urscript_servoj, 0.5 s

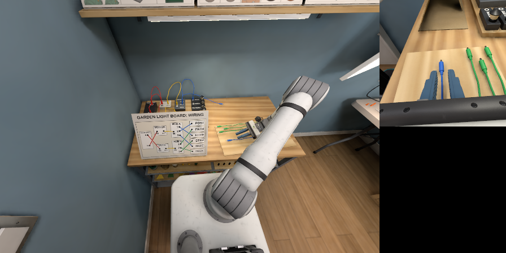R joints 47 59 96 33 78 16, 427 -214 56, -6 84 -53, 100 8 0, 19. Torso joints 520. Base. Camera -3 144 772, 59 -4 -80, -7 -100 0
servoj([0.8119, 1.0279, 1.6739, 0.5757, 1.3656, 0.2782])
rq_move(212)
set_torso([0.520])
set_base([0.000, 0.000, 0.0000])

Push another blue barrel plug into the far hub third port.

servoj([0.7700, 1.0478, 1.7620, 0.6267, 1.2675, 0.2284])
set_base([0.000, 0.000, 0.0001])
